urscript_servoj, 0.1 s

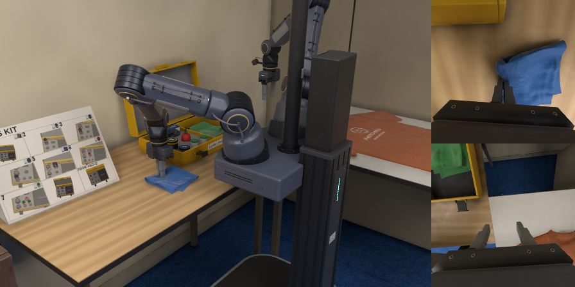R joints 44 9 13 115 -26 48 -15, 327 -410 191, 0 0 -100, 0 -100 0, 58. L joints 40 57 39 115 -82 53 -39, 390 227 15, -5 1 -100, -99 13 5, 2. Torso joints 532. Base. Camera -738 1296 778, 58 -72 -38, -78 -63 0
servoj([0.7678, 0.1644, 0.2351, 2.0073, -0.4549, 0.8422, -0.2560]) # right
rq_move(120) # right
servoj([0.7007, 0.9928, 0.6827, 2.0067, -1.4364, 0.9219, -0.6809]) # left
rq_move(250) # left
set_torso([0.532])
set_base([0.000, 0.000, 0.0000])

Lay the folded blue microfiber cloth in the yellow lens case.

servoj([0.6999, 0.9959, 0.6796, 2.0092, -1.4407, 0.9199, -0.6763]) # left
rq_move(248) # left
